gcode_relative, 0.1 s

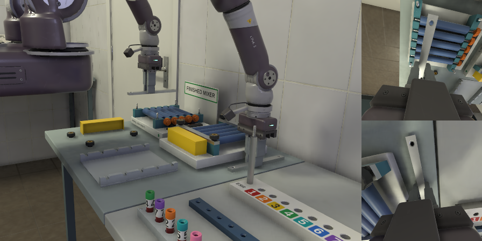R 527 -266 16, 0 -1 -100, 1 -100 1, 17. L 448 209 137, -1 -1 -100, 0 -100 1, 17. Base. Camera -79 -874 339, 51 82 -25, 86 -52 3

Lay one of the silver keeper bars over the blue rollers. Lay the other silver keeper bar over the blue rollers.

T1 G91 G1 X0.0 Y0.0 Z0.0 A0.0 B0.0 C0.0 S0.0
T2 G91 G1 X8.3 Y7.0 Z-4.8 A0.0 B0.0 C0.0 S0.0
